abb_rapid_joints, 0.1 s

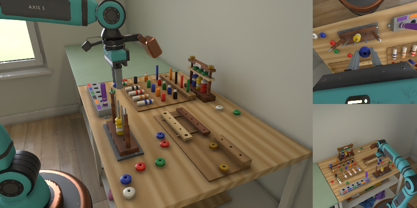R joints 21 -19 117 0 82 -12, 435 -147 966, 1 0 -100, 17 99 0, 31. Base. Camera 134 -838 1258, 49 74 -45, 83 -56 -1
MoveAbsJ [21.4,-18.9,116.5,-0.1,82.0,-11.7], vmax, fine, tool0;
g_MoveTo 30.7;
Set_base [0.0,0.0,0.0];

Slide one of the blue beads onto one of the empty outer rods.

MoveAbsJ [20.7,-20.1,119.2,0.0,80.8,-9.8], vmax, fine, tool0;
g_MoveTo 0.1;
Set_base [-0.1,0.2,0.0];
